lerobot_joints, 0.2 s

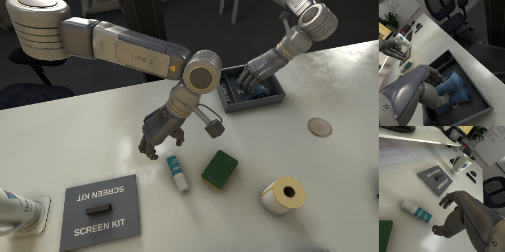R joints 13 100 -108 62 83 -107 137, 566 -181 810, 0 0 -100, -4 -100 0, 54, tips 15 12 125, 24 82 125, 6 81 125, -10 40 66, -22 39 59. L joints 47 70 -74 78 103 -92 -76, 471 178 766, 0 0 -100, 27 96 0, 33, tips 16 -26 123, 21 -69 124, 4 -78 124, -13 -74 122, -27 -75 110. Torso joints 399. Camera 799 -208 1296, -47 20 -86, 46 89 -5
{"right_j1.pos": 12.7, "right_j2.pos": 100.2, "right_j3.pos": -107.6, "right_j4.pos": 62.2, "right_j5.pos": 82.7, "right_j6.pos": -107.5, "right_j7.pos": 137.0, "right_grip.pos": 57, "right_thumb_x.pos": 15.2, "right_thumb_y.pos": 12.2, "right_thumb_z.pos": 124.7, "right_index_x.pos": 23.6, "right_index_y.pos": 81.6, "right_index_z.pos": 125.4, "right_middle_x.pos": 5.9, "right_middle_y.pos": 81.5, "right_middle_z.pos": 125.4, "right_ring_x.pos": -10.0, "right_ring_y.pos": 40.1, "right_ring_z.pos": 66.1, "right_little_x.pos": -21.8, "right_little_y.pos": 39.3, "right_little_z.pos": 59.2, "left_j1.pos": 47.1, "left_j2.pos": 70.1, "left_j3.pos": -74.0, "left_j4.pos": 78.2, "left_j5.pos": 103.1, "left_j6.pos": -92.1, "left_j7.pos": -75.8, "left_grip.pos": 34, "left_thumb_x.pos": 16.0, "left_thumb_y.pos": -25.9, "left_thumb_z.pos": 123.0, "left_index_x.pos": 20.8, "left_index_y.pos": -69.5, "left_index_z.pos": 124.4, "left_middle_x.pos": 4.2, "left_middle_y.pos": -78.1, "left_middle_z.pos": 124.5, "left_ring_x.pos": -12.7, "left_ring_y.pos": -74.2, "left_ring_z.pos": 121.6, "left_little_x.pos": -27.3, "left_little_y.pos": -75.2, "left_little_z.pos": 109.5, "t1.pos": 399.3}

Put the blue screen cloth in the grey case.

{"right_j1.pos": 11.3, "right_j2.pos": 99.5, "right_j3.pos": -107.9, "right_j4.pos": 59.9, "right_j5.pos": 82.6, "right_j6.pos": -107.3, "right_j7.pos": 137.4, "right_grip.pos": 57, "right_thumb_x.pos": 15.1, "right_thumb_y.pos": 12.1, "right_thumb_z.pos": 124.7, "right_index_x.pos": 23.5, "right_index_y.pos": 81.4, "right_index_z.pos": 125.4, "right_middle_x.pos": 5.9, "right_middle_y.pos": 81.7, "right_middle_z.pos": 125.4, "right_ring_x.pos": -10.1, "right_ring_y.pos": 40.0, "right_ring_z.pos": 66.5, "right_little_x.pos": -21.6, "right_little_y.pos": 39.3, "right_little_z.pos": 59.2, "left_j1.pos": 47.2, "left_j2.pos": 70.1, "left_j3.pos": -74.0, "left_j4.pos": 78.5, "left_j5.pos": 103.2, "left_j6.pos": -92.1, "left_j7.pos": -75.6, "left_grip.pos": 34, "left_thumb_x.pos": 15.0, "left_thumb_y.pos": -22.9, "left_thumb_z.pos": 124.0, "left_index_x.pos": 20.8, "left_index_y.pos": -67.0, "left_index_z.pos": 124.0, "left_middle_x.pos": 4.2, "left_middle_y.pos": -74.8, "left_middle_z.pos": 125.0, "left_ring_x.pos": -12.7, "left_ring_y.pos": -68.2, "left_ring_z.pos": 121.6, "left_little_x.pos": -27.3, "left_little_y.pos": -70.2, "left_little_z.pos": 109.5, "t1.pos": 399.2}
